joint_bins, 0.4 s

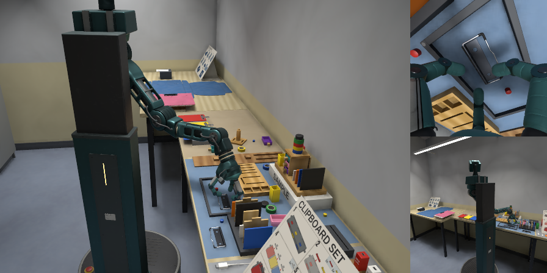R joints 116 39 54 -15 -56 -156, -192 -502 830, 1 0 -100, 72 70 1, 47, tips 0 -32 138, 27 16 137, -27 16 137. Torso joints 691. Base. Camera -1305 -521 1569, 91 9 -40, 10 -99 1

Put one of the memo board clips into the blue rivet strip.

127 132 122 127 130 130 78 128 128 127 127 128 128 128 128 128 128 128 128 128
